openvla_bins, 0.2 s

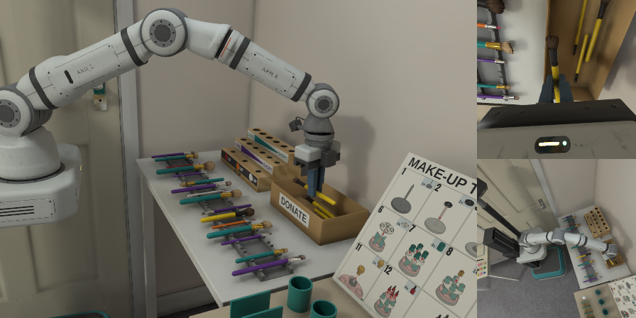R 187 77 1002, 0 93 36, 80 -22 56, 9. Camera 522, 4 -94 -35

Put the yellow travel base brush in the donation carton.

136 129 136 128 149 136 0
